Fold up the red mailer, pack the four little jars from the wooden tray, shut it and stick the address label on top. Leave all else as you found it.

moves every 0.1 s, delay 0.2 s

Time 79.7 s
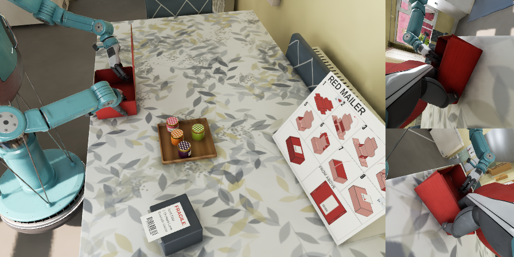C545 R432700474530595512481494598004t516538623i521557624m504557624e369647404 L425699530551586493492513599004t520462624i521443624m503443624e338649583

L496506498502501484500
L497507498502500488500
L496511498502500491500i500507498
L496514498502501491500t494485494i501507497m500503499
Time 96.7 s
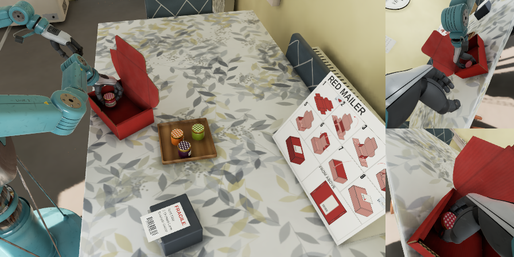C545 R415696488496600497578505563038t515521624i521574625m504573625e413635403 L379665516517598513403514522030t515476624i521431625m504431625e278629509

Ri500501500m500502500
Rt500499500i500502500m500502500
Rt500498500i500502500m500503500
Rt500494500i500505500m500505500
Ri500505500
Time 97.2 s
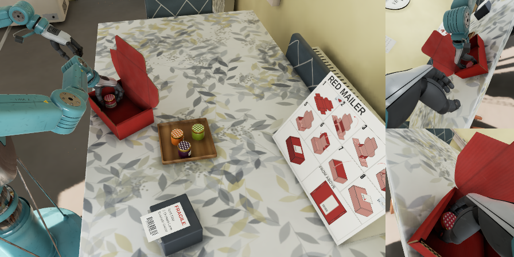C545 R415697488496600497578505563042t515518625i521577625m504575625e413635403 L379665516517598513403514522030t515476624i521431625m504431625e278629509

Rt500496500i500503500m500503500
Rt500499500i499500500
Ri500499500m500501500
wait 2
R500493500e506494501
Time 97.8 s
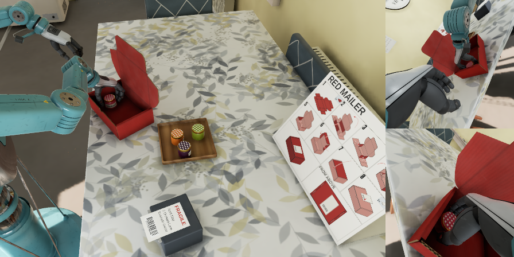C545 R415698488496600497578505563052t515513625i521580625m504580625e413635403 L379665516517598513403514522030t515476624i521431625m504431625e278629509

R500484500t500497500i500503500m500503500e512487502
R501470499t500496500i500504500m500504500e520478502
R504459495e524476499
R512459483500501500500e529482487
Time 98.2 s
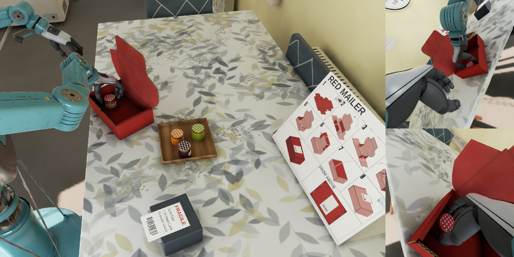C545 R415693488496600497578505563054t515512625i521582625m504582625e415633403 L379665516517598513403514522030t515476624i521431625m504431625e278629509

R522468469e534489473
R534481455 L500500499
R542490445499501501500
R545495439
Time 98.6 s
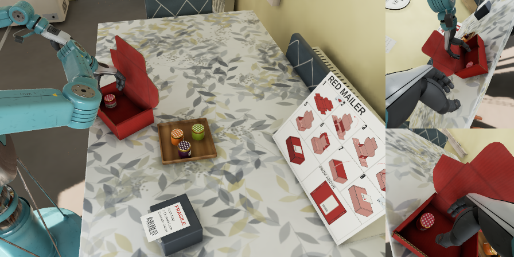C545 R422678479496600498578504562059t515510625i521584625m504584625e427625398 L379665516517598513403514522030t515476624i521431625m504431625e278629509

R545497438499501500500
R545497439
R546497440500501500500
R547498445500502500500
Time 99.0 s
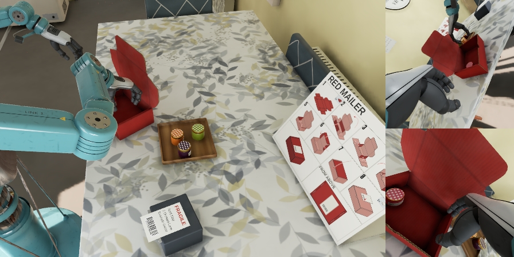C545 R441675453496600497579505561059t515510625i521584625m504584625e441624372 L379665516517598513403514522030t515476624i521431625m504431625e278629509

R549502452499503500500e505485451
R554507464499505500500e503487468
R559510475500507500500e501492483
R559513483500507500500
